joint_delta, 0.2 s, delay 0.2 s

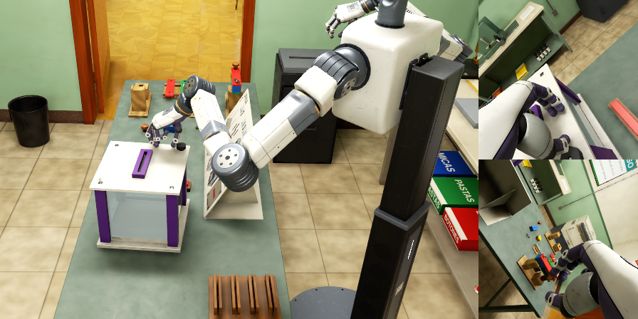R joints -20 64 43 127 91 -71 -43, 429 -379 424, 42 -10 -90, 52 84 15, 22, tips 15 28 124, 24 65 125, 6 66 125, -10 41 66, -21 39 59. L joints 16 55 -19 114 25 -88 64, 512 400 242, -1 0 -100, -81 -59 1, 36, tips 12 -25 123, 24 -76 126, 7 -76 125, -10 -40 66, -21 -39 59. Torso joints 862. Base. Camera -586 1365 1134, 54 -64 -54, -75 -66 5

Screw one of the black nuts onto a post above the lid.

R500499501502500499501501t500499500i500500500m500501500r500500500l500500500 L507472477536470457526508t503508501i500500500m500500500r500500499l500500500 B500500500
